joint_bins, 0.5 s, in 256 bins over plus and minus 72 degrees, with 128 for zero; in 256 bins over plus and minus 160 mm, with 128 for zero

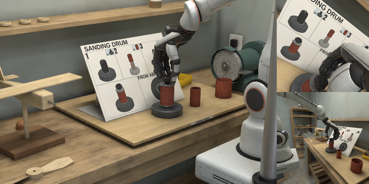R joints 8 -14 129 -8 33 -10, 531 -42 177, -1 0 -100, 99 -13 -1, 52, tips 21 30 176, 30 103 178, 6 103 178, -18 103 172, -39 106 155. Torso joints 517. Base. Camera -655 1157 660, 71 -63 -31, -66 -75 0

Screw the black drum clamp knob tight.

142 134 123 176 146 35 98 128 128 128 128 128 128 128 128 128 128 128 128 128 128 128 128 128 128 128
